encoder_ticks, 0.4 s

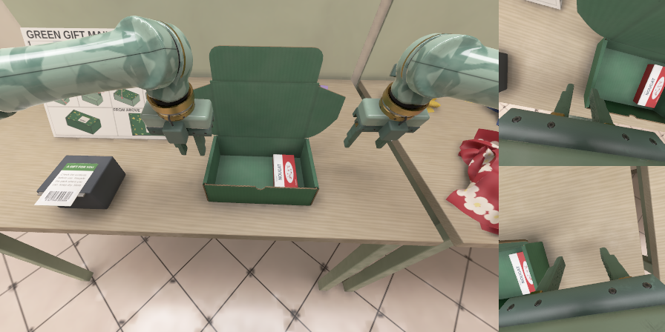R joints 109 53 -92 107 110 -99 86, 570 -258 895, 26 -1 -96, -1 -100 1, 64. L joints 108 36 -87 111 122 -113 111, 519 134 912, 17 1 -99, -1 -100 -1, 30. Torso joints 200. Base. Camera 207 2 1228, 64 2 -76, 3 -100 0
3290,2649,1000,3267,3303,924,3027,64,3281,2457,1063,3309,3433,767,3310,30,200,0,0,2048

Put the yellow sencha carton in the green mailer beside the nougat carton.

3250,2737,1030,3151,3328,934,2814,64,3281,2457,1062,3309,3433,767,3310,30,200,0,0,2048
